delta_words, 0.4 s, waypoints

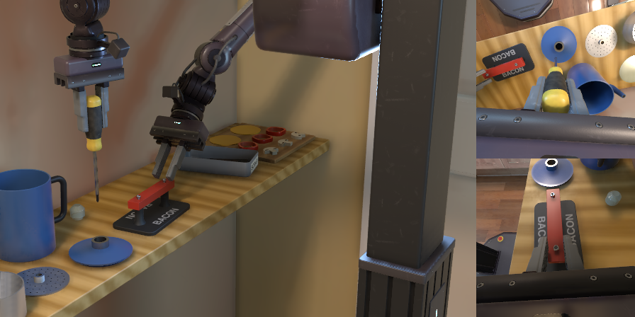R -148 570 1516, -30 68 -67, -91 0 41, 22. L -252 402 1318, 0 100 0, -76 0 -66, 28. Base. Camera 1500, 0 33 94, 100 -1 0

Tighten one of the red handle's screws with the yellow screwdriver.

R right 0 tipaway 0 open 19 L right 4 up 3 away 7 close 28 B500500500
